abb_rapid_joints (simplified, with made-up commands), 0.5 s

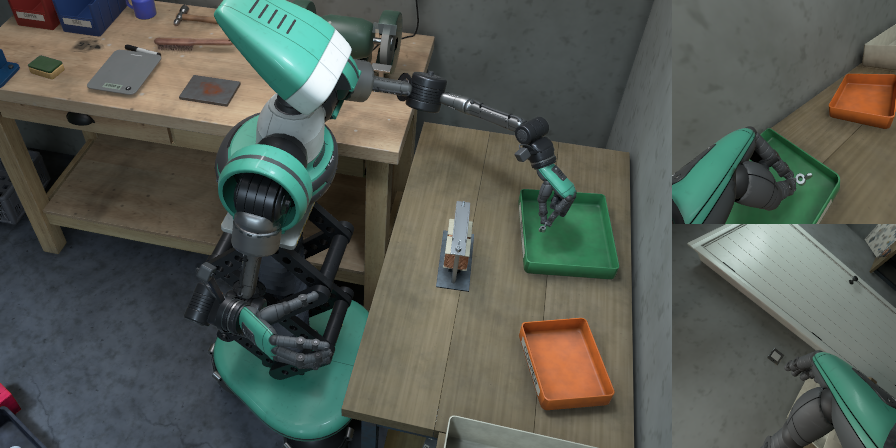R joints 0 18 91 134 86 -76 62, 256 -527 1227, 89 45 7, 44 -89 7, 96, tips 15 -12 123, 21 106 124, 4 106 125, -13 107 122, -28 104 102. L joints 70 32 -56 76 69 -59 23, 644 82 968, -7 -33 -94, -95 30 -3, 0, tips 15 -37 125, 18 -50 125, 6 -45 63, -10 -42 56, -22 -41 51. Torso joints 266. Base. Camera 506 -1221 2247, -20 66 -73, 96 28 -2
T_ROB_R: MoveAbsJ [-0.3,18.2,90.7,133.7,86.5,-75.5,61.8], v10, fine, tool0;
T_ROB_R: g_MoveTo 96.0;
T_ROB_R: Set_thumb [14.9,-12.0,123.1];
T_ROB_R: Set_index [21.1,105.6,124.2];
T_ROB_R: Set_middle [3.9,106.3,125.3];
T_ROB_R: Set_ring [-12.5,106.7,121.6];
T_ROB_R: Set_little [-28.1,104.4,102.2];
T_ROB_L: MoveAbsJ [70.2,31.7,-56.2,75.8,68.5,-59.5,22.9], v10, fine, tool0;
T_ROB_L: g_MoveTo 0.0;
T_ROB_L: Set_thumb [15.0,-37.1,124.6];
T_ROB_L: Set_index [17.6,-49.8,125.1];
T_ROB_L: Set_middle [6.2,-44.7,63.0];
T_ROB_L: Set_ring [-10.4,-41.9,56.2];
T_ROB_L: Set_little [-21.8,-41.5,51.3];
Set_torso [265.7];
Set_base [0.0,0.0,0.0];

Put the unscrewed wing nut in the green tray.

T_ROB_R: MoveAbsJ [-0.3,18.2,90.8,133.7,86.6,-75.6,61.7], v10, fine, tool0;
T_ROB_L: MoveAbsJ [69.1,18.3,-56.0,49.1,68.6,-48.3,9.5], v300, fine, tool0;
T_ROB_L: Set_thumb [17.6,-50.1,120.5];
T_ROB_L: Set_index [18.3,-43.4,122.1];
T_ROB_L: Set_middle [6.2,-44.7,62.9];
T_ROB_L: Set_ring [-10.6,-42.1,55.8];
T_ROB_L: Set_little [-21.2,-40.7,51.5];
Set_base [-0.1,-0.1,0.0];
